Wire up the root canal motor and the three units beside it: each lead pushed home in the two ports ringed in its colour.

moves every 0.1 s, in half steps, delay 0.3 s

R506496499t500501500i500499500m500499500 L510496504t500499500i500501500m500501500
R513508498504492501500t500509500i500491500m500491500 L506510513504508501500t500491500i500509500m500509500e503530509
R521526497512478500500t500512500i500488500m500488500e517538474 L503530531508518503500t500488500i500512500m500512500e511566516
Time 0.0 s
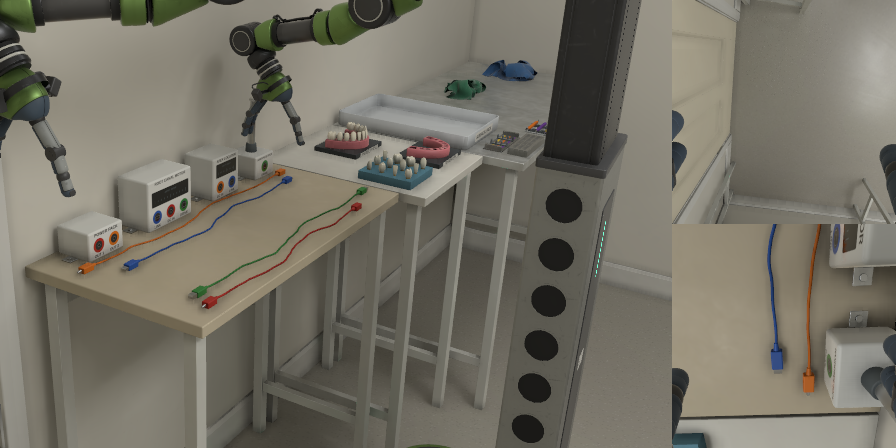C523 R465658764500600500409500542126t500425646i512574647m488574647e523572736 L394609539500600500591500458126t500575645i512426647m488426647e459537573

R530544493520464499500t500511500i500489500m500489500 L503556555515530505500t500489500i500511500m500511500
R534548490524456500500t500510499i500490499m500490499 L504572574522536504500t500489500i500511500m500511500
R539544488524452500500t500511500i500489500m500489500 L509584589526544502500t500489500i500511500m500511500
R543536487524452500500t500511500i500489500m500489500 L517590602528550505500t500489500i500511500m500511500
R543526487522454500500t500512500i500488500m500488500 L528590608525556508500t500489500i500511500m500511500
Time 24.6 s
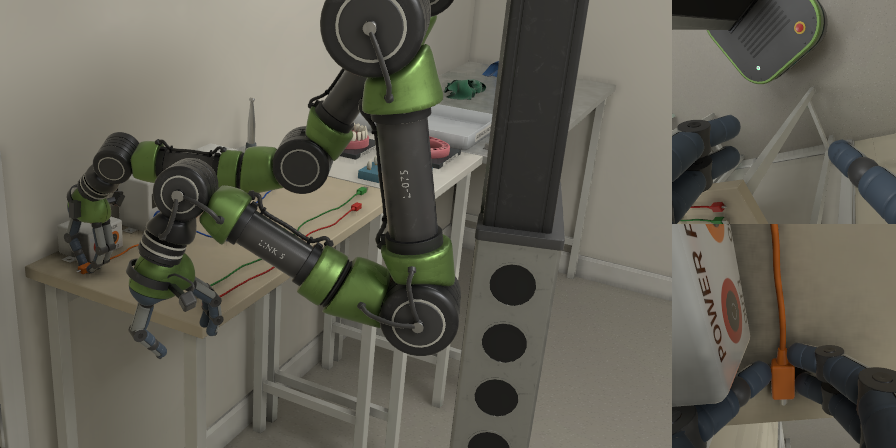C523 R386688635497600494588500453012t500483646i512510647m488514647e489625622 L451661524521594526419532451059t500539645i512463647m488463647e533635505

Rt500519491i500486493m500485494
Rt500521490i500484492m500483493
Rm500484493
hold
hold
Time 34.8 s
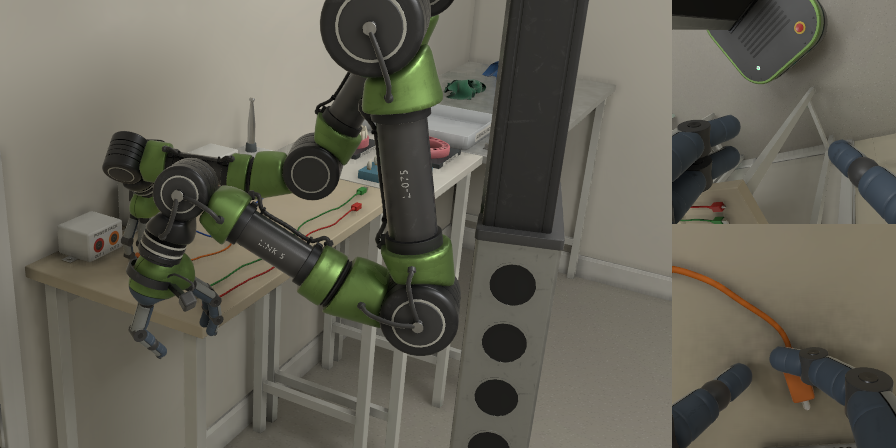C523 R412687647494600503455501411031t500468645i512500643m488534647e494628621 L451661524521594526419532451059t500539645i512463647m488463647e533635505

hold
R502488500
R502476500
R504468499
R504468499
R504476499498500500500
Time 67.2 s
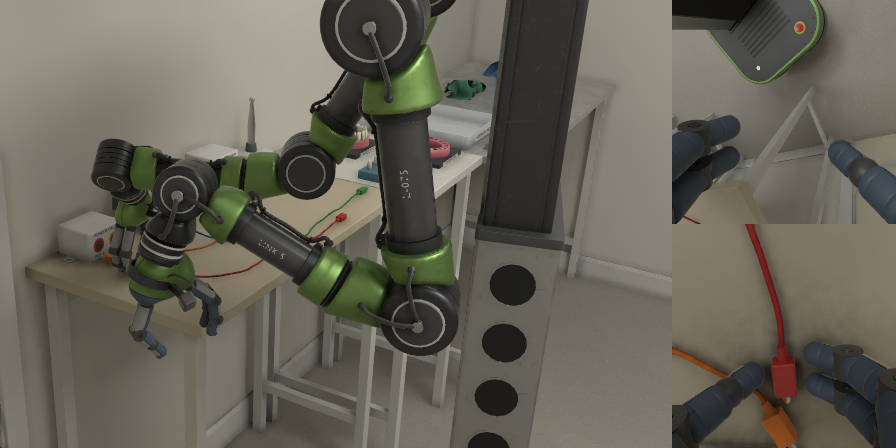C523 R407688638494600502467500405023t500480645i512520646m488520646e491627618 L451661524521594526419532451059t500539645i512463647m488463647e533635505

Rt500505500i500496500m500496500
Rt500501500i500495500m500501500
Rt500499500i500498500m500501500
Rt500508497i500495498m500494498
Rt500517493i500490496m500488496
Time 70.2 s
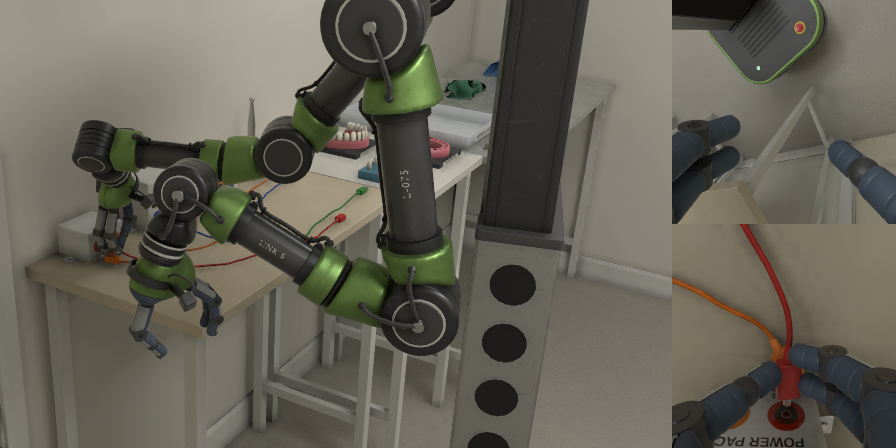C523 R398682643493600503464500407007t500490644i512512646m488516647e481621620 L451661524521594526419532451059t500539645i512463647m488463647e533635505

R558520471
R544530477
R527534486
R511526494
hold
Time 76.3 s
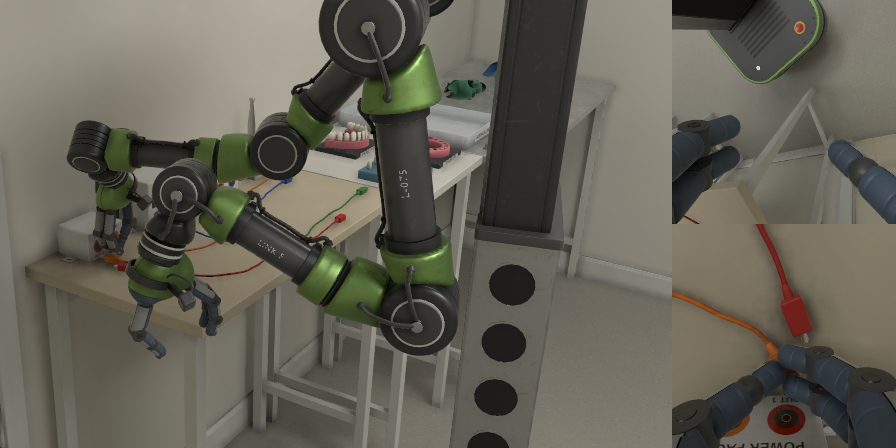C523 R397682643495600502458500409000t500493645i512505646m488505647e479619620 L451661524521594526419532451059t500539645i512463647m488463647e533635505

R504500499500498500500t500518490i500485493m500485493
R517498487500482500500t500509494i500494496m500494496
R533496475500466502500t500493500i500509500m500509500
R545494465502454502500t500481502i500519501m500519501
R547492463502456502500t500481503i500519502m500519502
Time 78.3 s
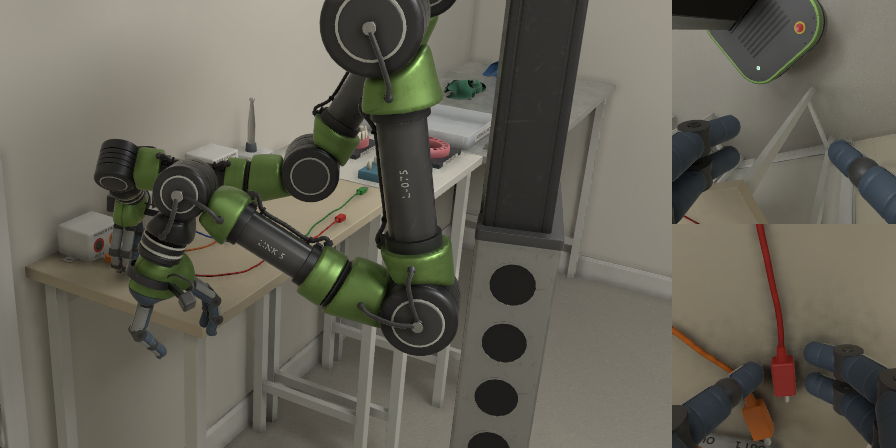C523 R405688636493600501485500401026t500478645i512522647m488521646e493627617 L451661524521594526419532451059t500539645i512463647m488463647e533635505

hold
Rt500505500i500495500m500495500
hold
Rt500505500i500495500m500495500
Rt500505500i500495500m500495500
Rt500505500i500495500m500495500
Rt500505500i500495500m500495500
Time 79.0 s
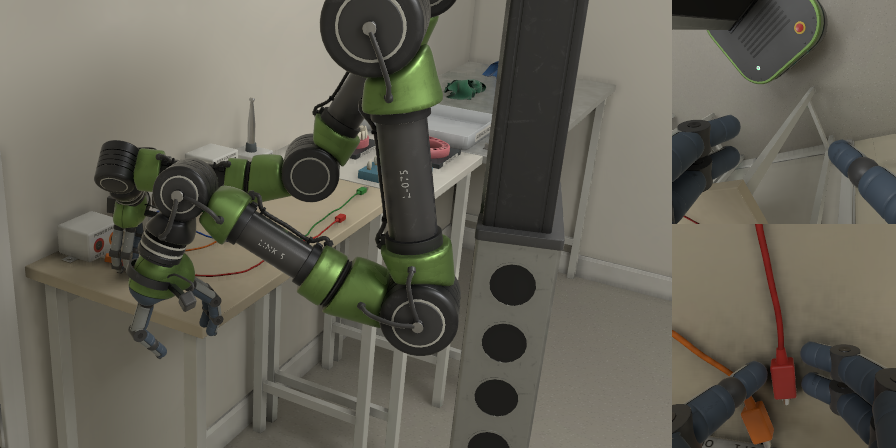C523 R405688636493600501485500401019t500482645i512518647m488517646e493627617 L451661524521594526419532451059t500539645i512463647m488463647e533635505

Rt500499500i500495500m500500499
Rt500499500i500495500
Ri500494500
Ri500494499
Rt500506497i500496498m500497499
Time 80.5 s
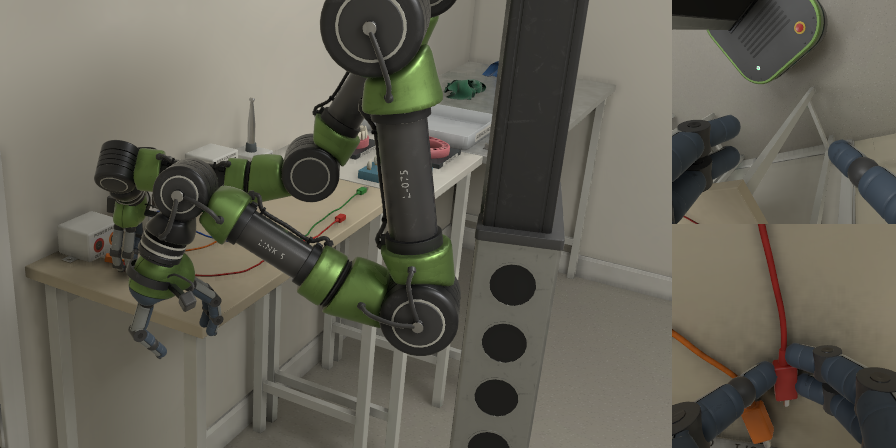C523 R405688635493600501485500401008t500487644i512510647m488514646e493627617 L451661524521594526419532451059t500539645i512463647m488463647e533635505

R498510455
R500510476
R502506488498500500500
hold
hold
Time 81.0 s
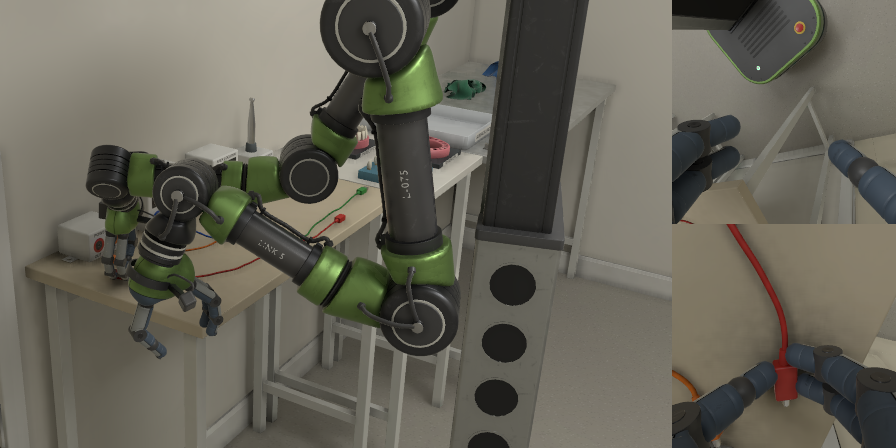C523 R404687624493600501485500401008t500487644i512510647m488514646e491627613 L451661524521594526419532451059t500539645i512463647m488463647e533635505

R502500500
hold
Rt500511495i500491495m500491496
Rt500503498i500499498m500497498
Rt500494501i500508500m500504500
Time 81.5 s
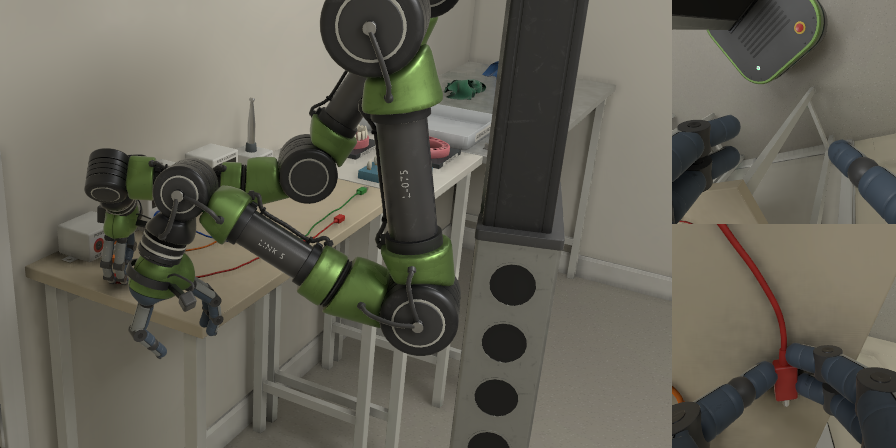C523 R404688623493600501485500401008t500487644i512510647m488514646e491626613 L451661524521594526419532451059t500539645i512463647m488463647e533635505

Rt500491501i500511500m500506500
Rt500491502i500511501m500507501
Rt500495501i500506501m500504501
Rm500502500
hold
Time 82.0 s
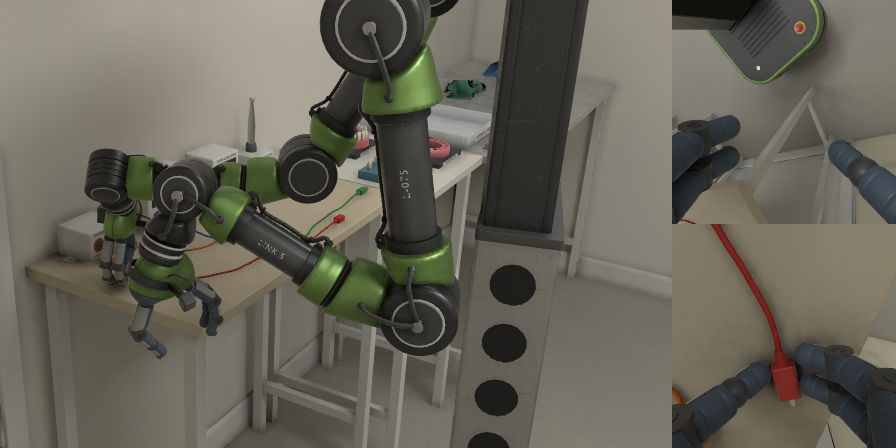C523 R404688623494600501485500401023t500479645i512519646m488520646e491626613 L451661524521594526419532451059t500539645i512463647m488463647e533635505

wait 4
R502494500
R502484500
R502476500
R502470500
R502468500
R502468500
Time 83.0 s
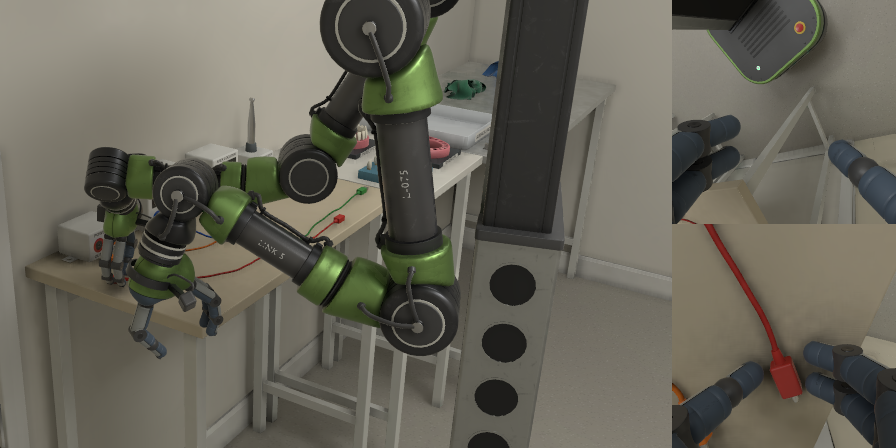C523 R404686623493600500486500401027t500477646i512521647m488521646e491627613 L451661524521594526419532451059t500539645i512463647m488463647e533635505

R502472500502500500500
hold
hold
hold
hold
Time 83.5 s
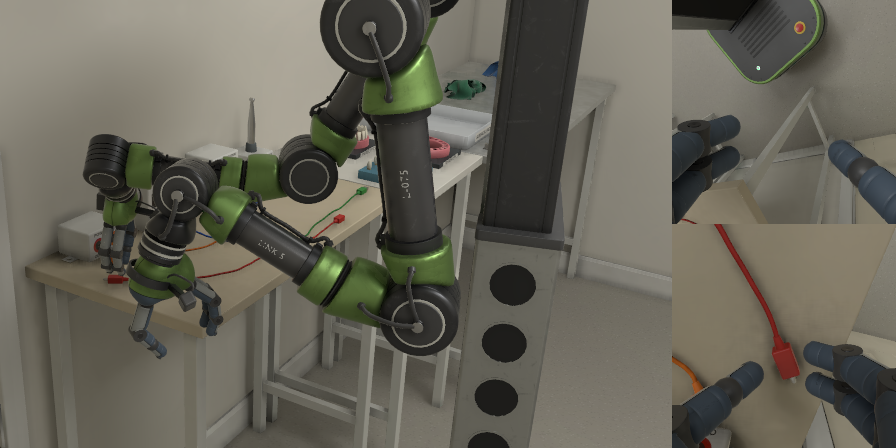C523 R404681623493600501485500401027t500477646i512521647m488521646e491627613 L451661524521594526419532451059t500539645i512463647m488463647e533635505

R507482532500498500500
R508468562500496502500
R496472593500494502500
R478488604498492500500
R460512591500492500500
R454528569500494500500
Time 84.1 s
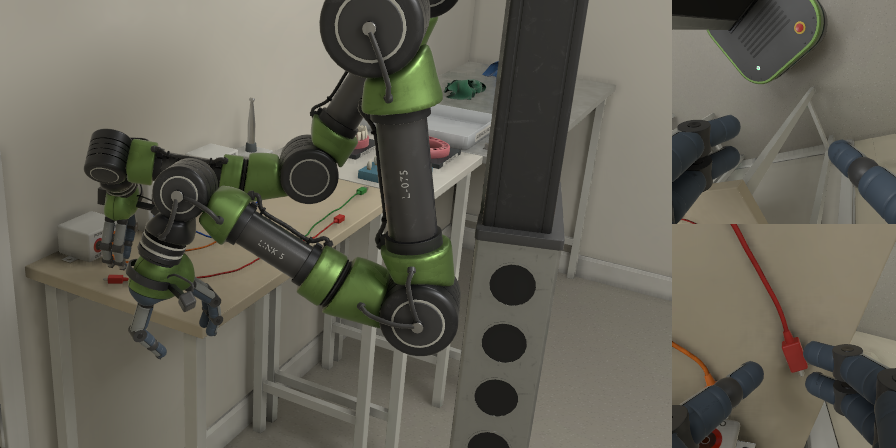C523 R404678628493600501487500401027t500477646i512521647m488521646e492627615 L451661524521594526419532451059t500539645i512463647m488463647e533635505

R465526539
hold
R495504505
hold
hold
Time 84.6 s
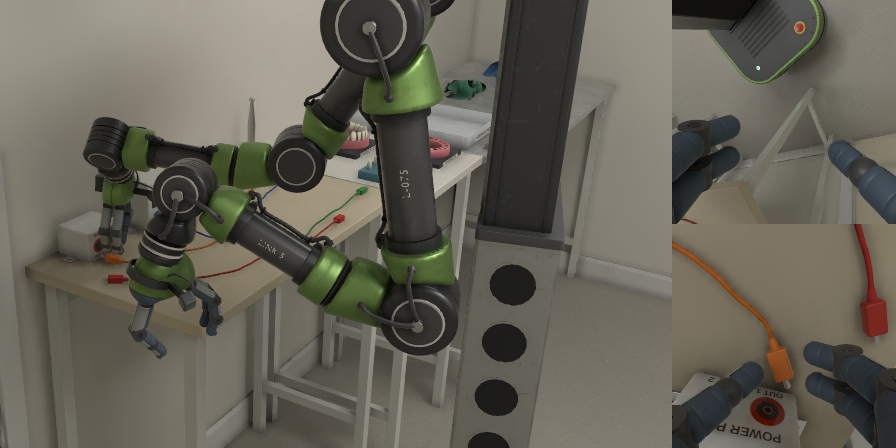C523 R397681643493600500491500400027t500477646i512521647m488521646e486623620 L451661524521594526419532451059t500539645i512463647m488463647e533635505

hold
R500516500500496500500
R498532500
R498540500500496500500
R500536500
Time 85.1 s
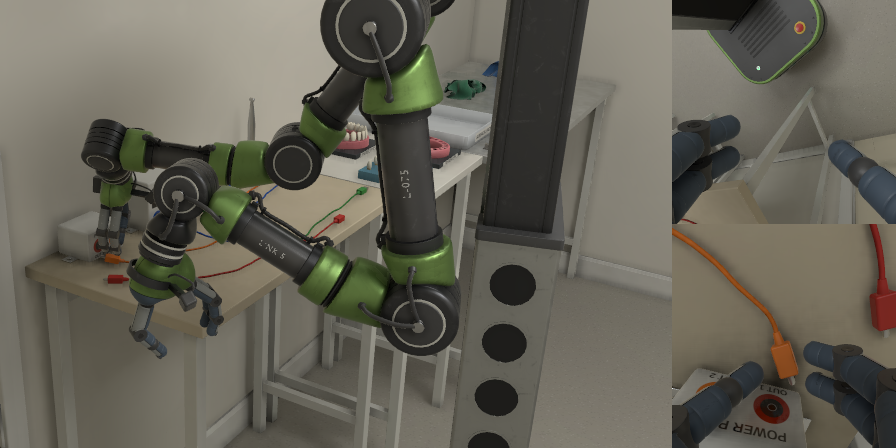C523 R397681644493600500491500400027t500477646i512521647m488521646e485623620 L451661524521594526419532451059t500539645i512463647m488463647e533635505

R502522500
R502512500
hold
hold
hold
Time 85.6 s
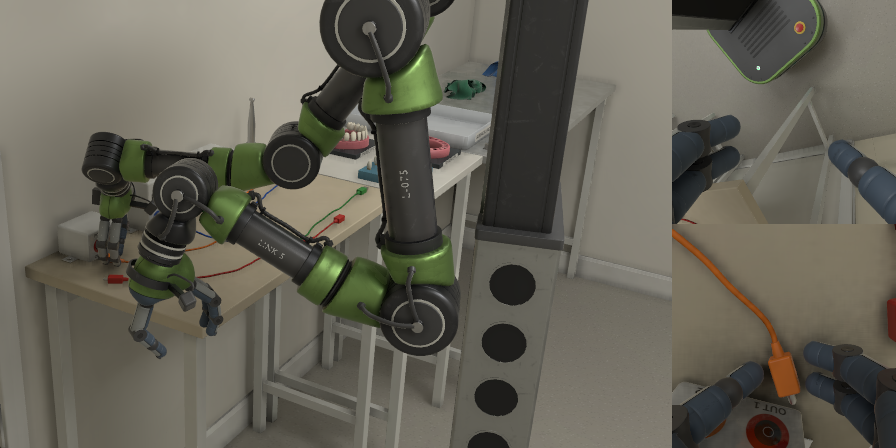C523 R396688644493600500493500400027t500477646i512521647m488521646e485623620 L451661524521594526419532451059t500539645i512463647m488463647e533635505

R504500501t500505500i500495500m500496500
R506500499i500494500
R508500499t500506500m500496500
Rt500506500i500494500m500495500
Rt500506500i500495500
Rt500506500i500495500m500495500
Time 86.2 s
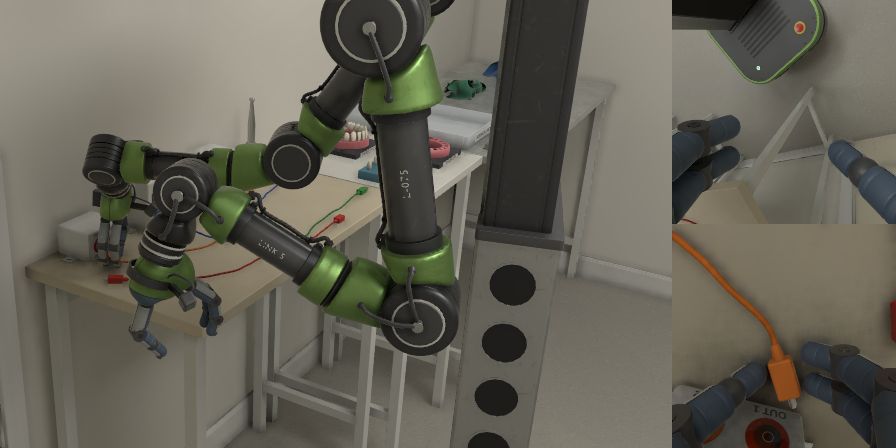C523 R396688644493600500493500400019t500481646i512517647m488518646e485623620 L451661524521594526419532451059t500539645i512463647m488463647e533635505

Rt500502499i500499499m500499499
Rt500509495i500493497m500493497
Rt500517491i500487494m500487494
Rt500518491i500486494m500486494
Rt500513494i500490496m500489496
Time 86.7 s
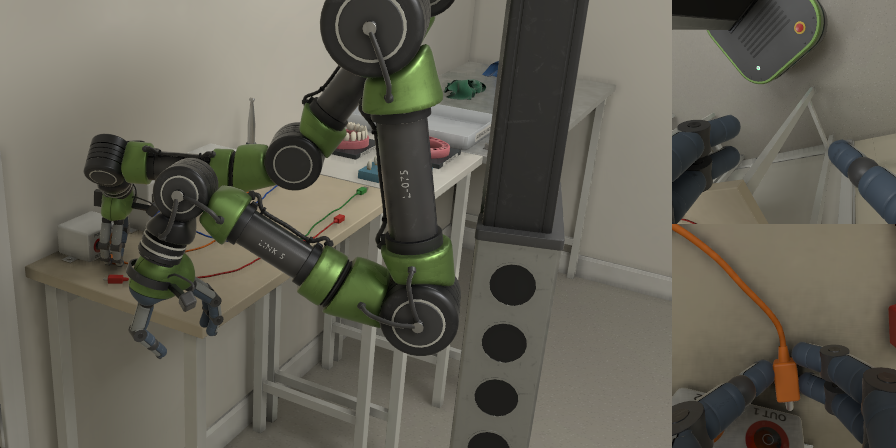C523 R397688644493600500493500400012t500486646i512514647m488516647e486623620 L451661524521594526419532451059t500539645i512463647m488463647e533635505

Rt500512495
Ri500490496
hold
hold
R507476497500502500500
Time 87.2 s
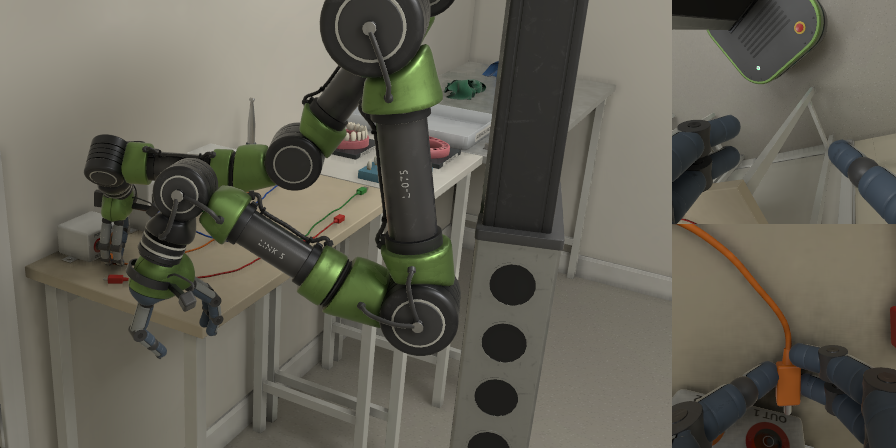C523 R397688644493600500493500400008t500489644i512512646m488515646e486623620 L451661524521594526419532451059t500539645i512463647m488463647e533635505

R515454494500506500500
R542436483500518498500
R568436479499530496500
R584460504499540494500t500513494i500489496m500488496
R579490538499544494500t500515493i500487495m500487495
R539516557499536494500t500517492i500486494m500485494
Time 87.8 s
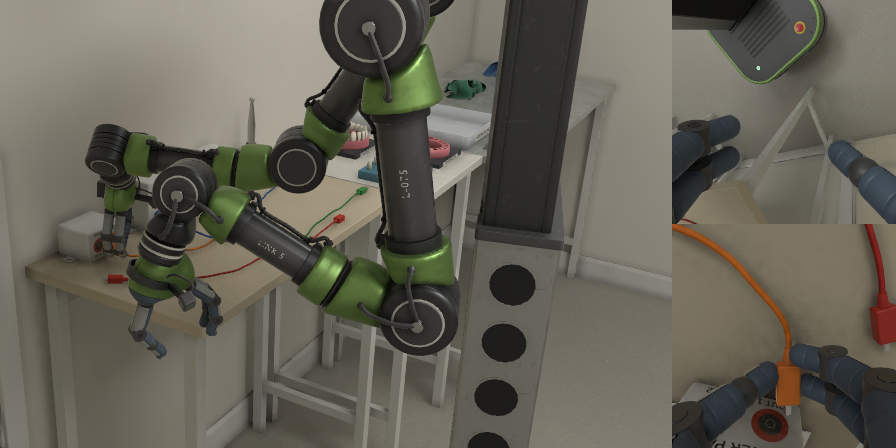C523 R402680642494600501485500401008t500489644i512512646m488515646e489626619 L451661524521594526419532451059t500539645i512463647m488463647e533635505

R492528558499524496500t500516493i500487495m500486495
R460524546498512498500t500512495i500490496m500489496
R454514533
R468504519t500514494i500488495m500487495
R484498509t500512495i500489496m500488496
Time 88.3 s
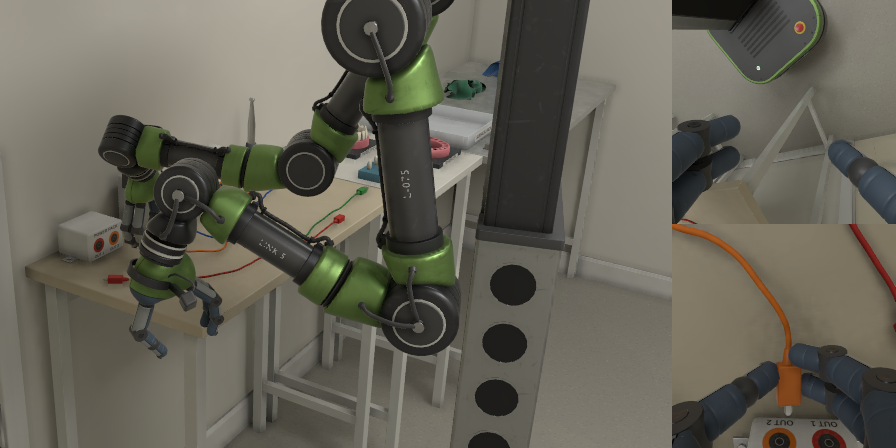C523 R408682650497600501464500407007t500489644i512512646m488516646e489625623 L451661524521594526419532451059t500539645i512463647m488463647e533635506

Ri500490496
hold
hold
hold
R493506503497504491500
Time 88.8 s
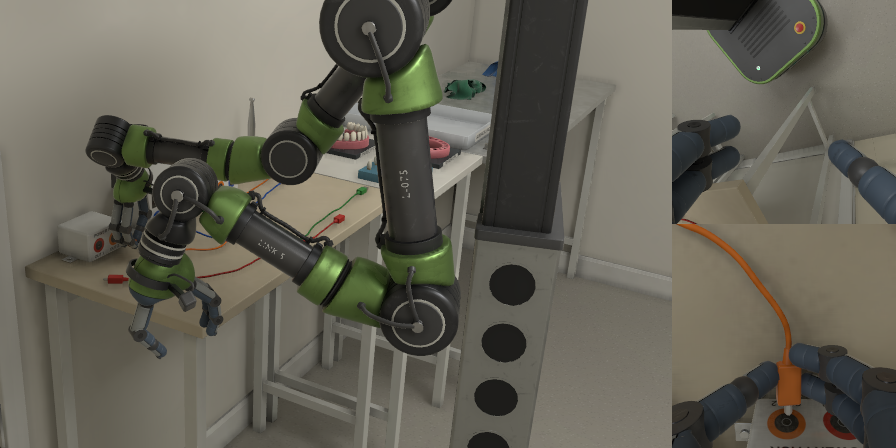C523 R403682653497600501463500407007t500489644i512512646m488516647e484622624 L451661524521594526419532451059t500539645i512463647m488463647e533635505

R487512506494506485500
R485510507494506485500
R486504508
R491500507
R493496505
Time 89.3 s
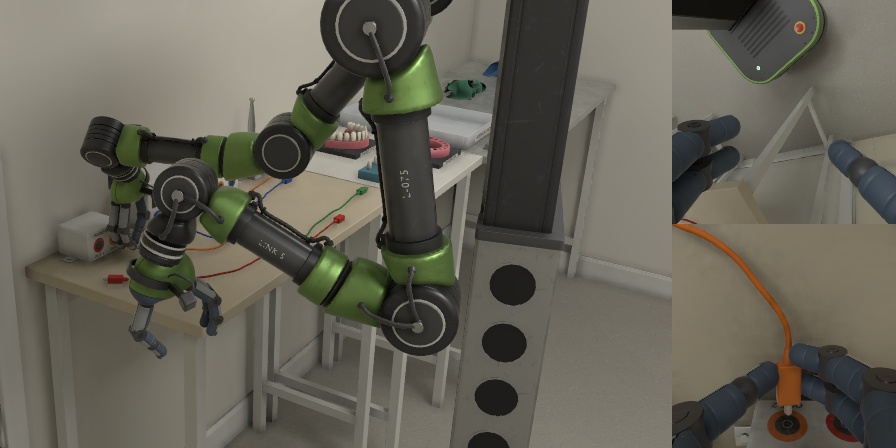C523 R402684653503600499461500408007t500489644i512512646m488516647e478618625 L451661524521594526419532451059t500539645i512463647m488463647e533635505

R493496505
hold
R495498503
R495498503
hold
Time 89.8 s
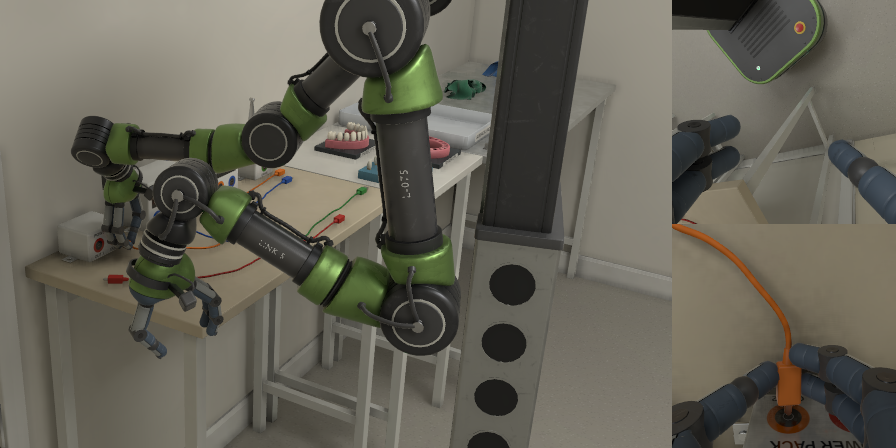C523 R400684655505600498461500408007t500489644i512512646m488516647e475615626 L451661524521594526419532451059t500539645i512463647m488463647e533635505

Rt500513494i500489495m500488495
Rt500515493i500487495m500486495
Rt500517492i500486494m500484494
Rt500518491i500485493m500484493
hold
hold
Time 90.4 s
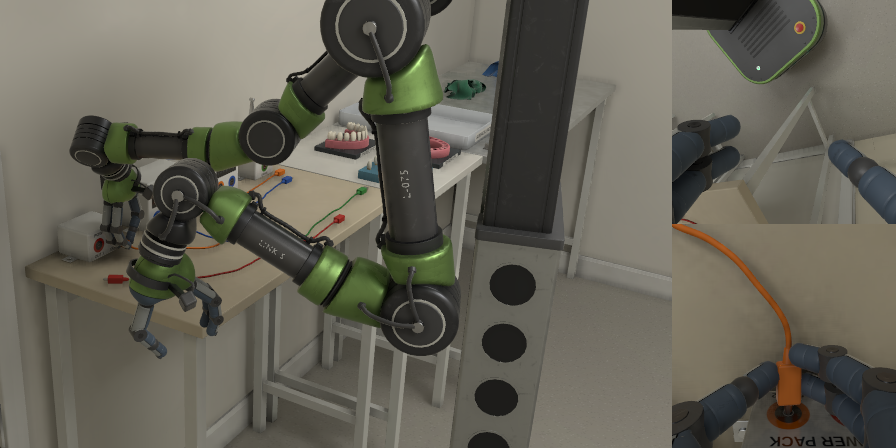C523 R399684655505600498461500408007t500489644i512512646m488516646e474615626 L451661524521594526419532451059t500539645i512463647m488463647e533635505

R500494502
R500492502502500502500
R500492502503500505500
R498492502503500507500
R498492502503500507500
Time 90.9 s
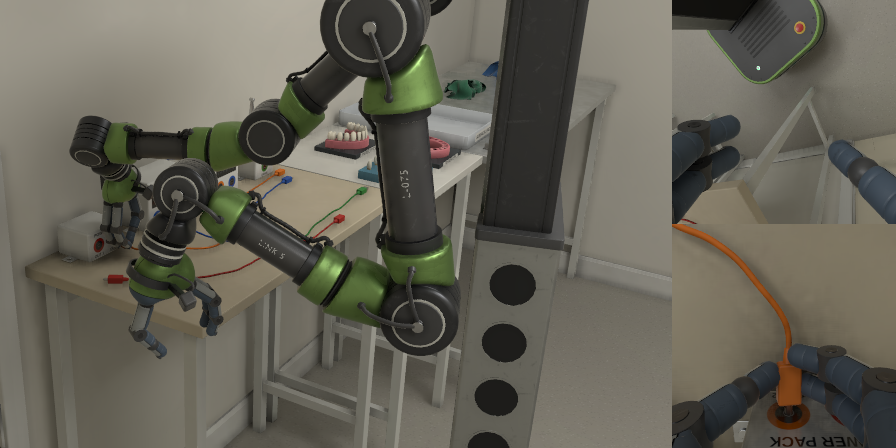C523 R399684655505600498461500408006t500490644i512511645m488516646e474615626 L451661524521594526419532451059t500539645i512463647m488463647e533635505

R498492502503500507500
R496492501503500507500
R496492501503500507500
hold
hold
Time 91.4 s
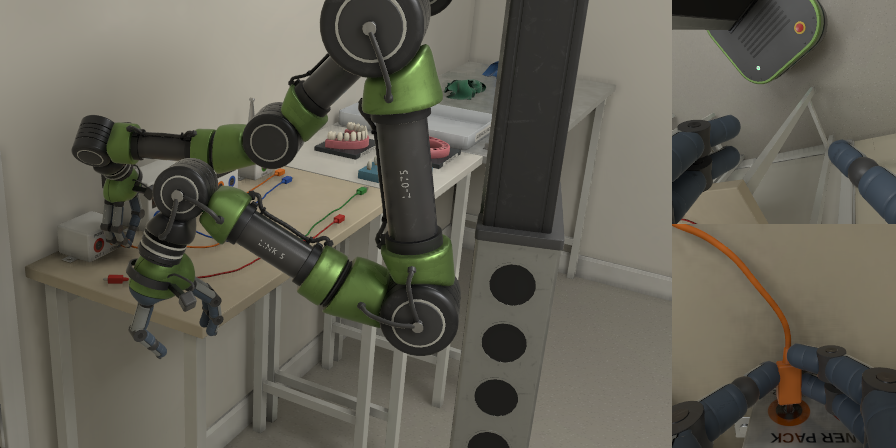C523 R399684655502600499461500408006t500490644i512511645m488516647e476617626 L451661524521594526419532451059t500539645i512463647m488463647e533635505

hold
R493492503
R491492505
R489492506
R487492506
hold
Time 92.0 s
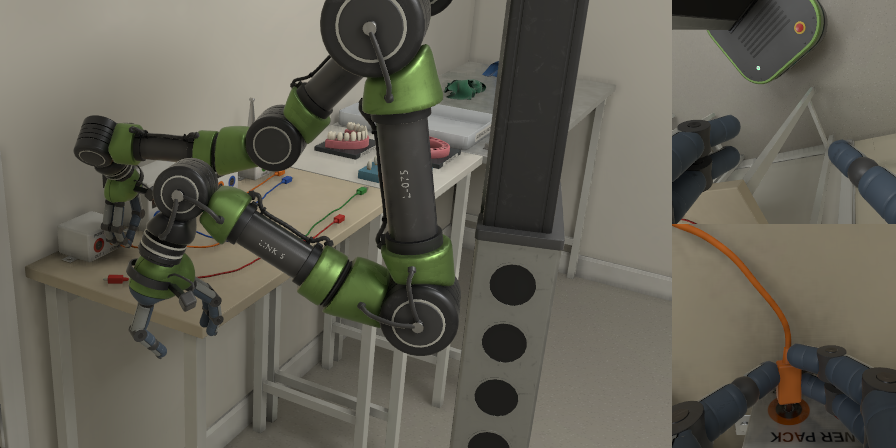C523 R399684655501600500461500408006t500490644i512511645m488516647e477617626 L451661524521594526419532451059t500539645i512463647m488463647e533635505

R489492506501500504500
hold
hold
hold
R489490506
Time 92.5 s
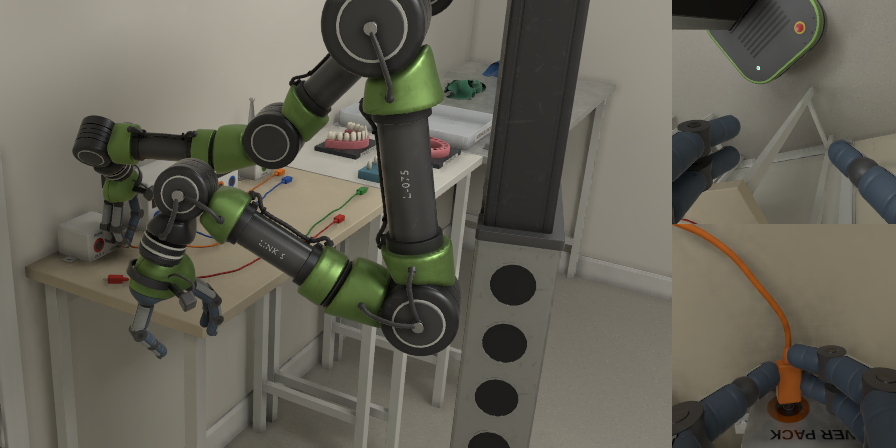C523 R399684655501600500461500408006t500490644i512511645m488516647e476616626 L451661524521594526419532451059t500539645i512463647m488463647e533635506

R485488507
R482488511
R480488511
R480488511
R480488511
R480488511
